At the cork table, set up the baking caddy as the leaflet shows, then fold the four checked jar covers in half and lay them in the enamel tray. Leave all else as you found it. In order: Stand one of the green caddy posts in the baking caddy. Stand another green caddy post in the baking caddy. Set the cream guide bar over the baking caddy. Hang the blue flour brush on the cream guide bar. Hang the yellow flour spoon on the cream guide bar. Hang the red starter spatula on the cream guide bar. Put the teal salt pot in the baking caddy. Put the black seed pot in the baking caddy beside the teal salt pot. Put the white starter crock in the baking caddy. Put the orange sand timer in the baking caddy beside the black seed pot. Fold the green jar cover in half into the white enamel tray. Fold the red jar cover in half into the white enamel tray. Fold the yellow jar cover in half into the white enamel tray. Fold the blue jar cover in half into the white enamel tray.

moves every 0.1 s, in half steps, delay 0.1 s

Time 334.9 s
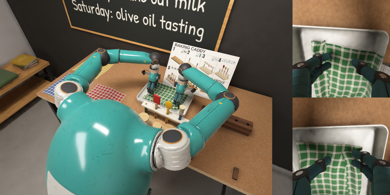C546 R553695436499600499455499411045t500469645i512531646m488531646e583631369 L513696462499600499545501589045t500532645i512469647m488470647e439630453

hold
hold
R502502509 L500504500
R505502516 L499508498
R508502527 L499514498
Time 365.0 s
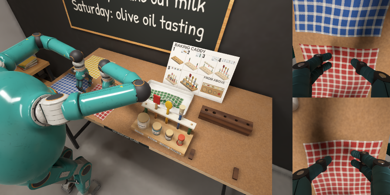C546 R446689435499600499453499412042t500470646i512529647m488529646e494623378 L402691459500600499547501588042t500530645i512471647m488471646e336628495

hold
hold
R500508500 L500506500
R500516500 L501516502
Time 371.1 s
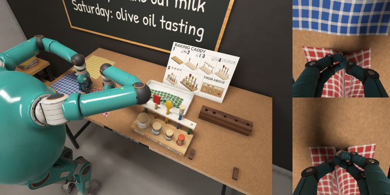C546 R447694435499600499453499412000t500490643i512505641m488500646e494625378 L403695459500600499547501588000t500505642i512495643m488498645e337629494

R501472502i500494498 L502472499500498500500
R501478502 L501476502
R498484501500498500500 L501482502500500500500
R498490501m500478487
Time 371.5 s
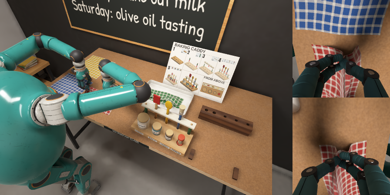C546 R447688436499600500453500412000t500490643i512504641m488500646e494623378 L403689459500600500547500589000t500505642i512496643m488498645e337626494

L500498500
hold
L500500500
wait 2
R500496500 L500496500
R500490500 L500490500
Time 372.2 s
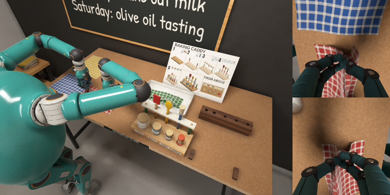C546 R447687436499600500454500411000t500490643i512504641m488500646e494623378 L403688459500600500547500588000t500505642i512496643m488499645e337626494

R501478502 L501478502
R501466502 L501466502
R501456502 L501456502
R501450502e496468501 L501452502
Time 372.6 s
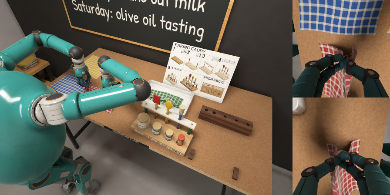C546 R447681436499600500454500411000t500490643i512504641m488500646e494620378 L403682459500600500547500588000t500505642i512496643m488499645e337622494

R502450503e496470501 L500450503
R502452506 L501452507
R503456518 L505454519
R506458534499500498500 L506458534
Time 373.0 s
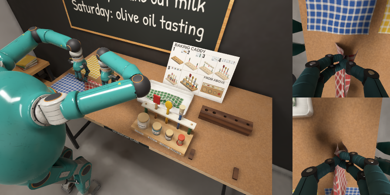C546 R447670437499600500454500411000t500490643i512504641m488500646e493614379 L404672461500600500547500588000t500505642i512496643m488499645e336616494

R506464551 L505464549
R507466561 L507468561
R509470564502500499500 L509470564502500499500
R511474567503500498500 L511474567503500498500
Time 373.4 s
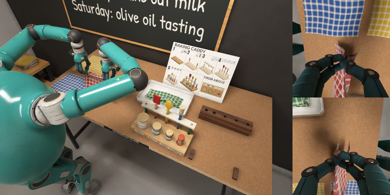C546 R449662448500600499454499411000t500490643i512504641m488500646e490613388 L405664472500600499547501588000t500505642i512496643m488499645e333613494

R513484569506500495500 L513482569508500497500
R514492570509500495500e481494537 L514492570509500495500
R515498569511500494500 L515498569511500494500e497492500
R517500571512500493500 L517500571512500493500
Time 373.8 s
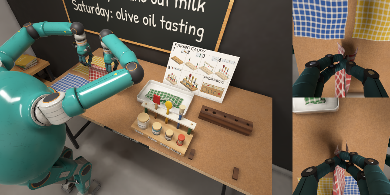C546 R452659463502600504454505411000t500490643i512504641m488500646e485612397 L408661487503600504547495588000t500505642i512495643m488499645e332612494

R517500571512500493500 L517498571512500493500
R515502569512500493500 L515502569511500494500
R517500571514500492500 L517500571512500493500
R517502571512500493500 L517500568512500493500
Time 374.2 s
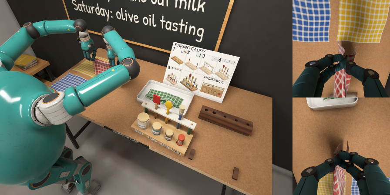C546 R455659479507599513454515412000t500490643i512504641m488500646e480613405 L411660502507599513546485587000t500505641i512495643m488498646e333612494

R515502565512500493500 L515502565512500493500t500481489
R513502556511500494500 L513502556511500494500i500513494
R509500538506500495500 L509500538506500495500
R505500519503500498500 L505500519m500522488
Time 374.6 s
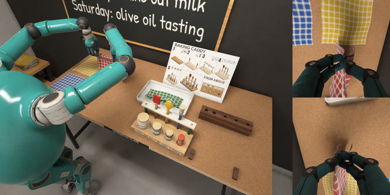C546 R458659492511597520455523414000t500491643i512504641m488500646e475614411 L415660516511597520545477586000t500504642i512495643m488498646e334613494

R502500506 L501500507502500499500i500513493
R501500502
R500500500502500499500 L500500500t500480488
R500500500
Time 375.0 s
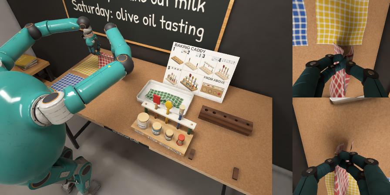C546 R459659494512597521455524414000t500491643i512504641m488500646e475614412 L415660517512597521545475586000t500505642i512496643m488499646e334613494

hold
Lm500522487
Li500514493
hold
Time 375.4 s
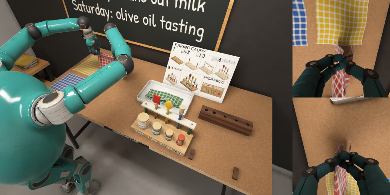C546 R459659494513597521455525414000t500491643i512504641m488500646e475614412 L415660517512597521545475586000t500505642i512496643m488499646e334613494

B500498500
B501495500
B501491500
B502489500
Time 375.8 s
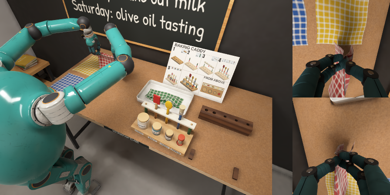C546 R460659493513597521455525414000t500491643i512504641m488500646e477614411 L416660517513597521545475586000t500505642i512496644m488499646e336613493

B502486500
B502483500
B503481500
B503479500
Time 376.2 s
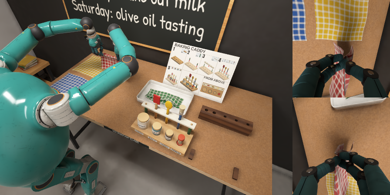C546 R466659491513597521455525414000t500491643i512504641m488500646e483614408 L422660514512597521545475586000t500505642i512496644m488499646e342613491

B503476500
B504473500
B504471500
B504470500
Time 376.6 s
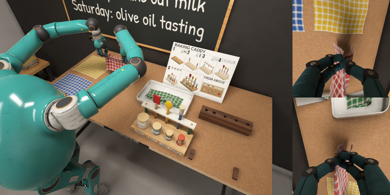C546 R476659487513597521455525414000t500491643i512504641m488500646e494614404 L432660510512597521545475586000t500505642i512496644m488499646e353613486

B505468500
B505466500
B505464500
B505463500
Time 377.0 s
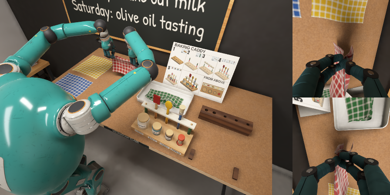C546 R490659481513597521455525414000t500491643i512504641m488500646e508614398 L446660505512597521545475586000t500505642i512496644m488499646e367613481

B505462500
B506462500
B506461500
B506461500
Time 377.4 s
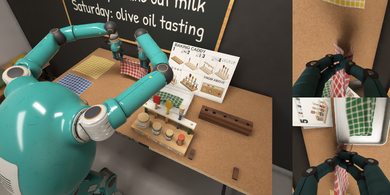C546 R506659475513597521455525414000t500491643i512504641m488500646e524614392 L462660498512597521545475586000t500505642i512496644m488499646e383613475

B505461500
B505461500
B505461500
B506462500
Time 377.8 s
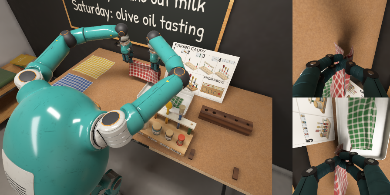C546 R522659468513597521455525414000t500491643i512504641m488500646e540614385 L478660492512597521545475586000t500505642i512496644m488499646e399613468

B506462500
B505463500
B505464500
B505466499
